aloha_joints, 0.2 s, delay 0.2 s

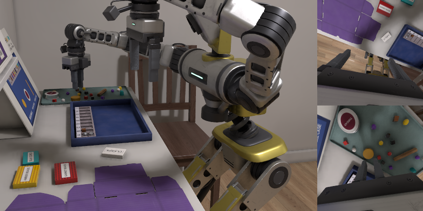R joints 105 72 -91 96 -84 103 -101, 420 -399 67, 0 0 -100, -81 -59 0, 20. L joints 145 41 -109 91 -49 108 -130, 378 205 263, 0 0 -100, 0 -100 0, 110. Torso joints 226. Base. Camera 674 960 456, -39 -86 -33, -92 40 2
[2.522, 0.711, -1.894, 1.585, -0.858, 1.886, -2.270, 1.00, 1.836, 1.258, -1.584, 1.684, -1.462, 1.795, -1.769, 0.18, 0.226, 0.000, 0.000, 0.000]

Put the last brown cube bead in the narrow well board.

[2.522, 0.711, -1.894, 1.585, -0.858, 1.886, -2.270, 1.00, 1.825, 1.367, -1.561, 1.497, -1.542, 1.833, -1.860, 0.18, 0.226, 0.000, 0.000, 0.000]
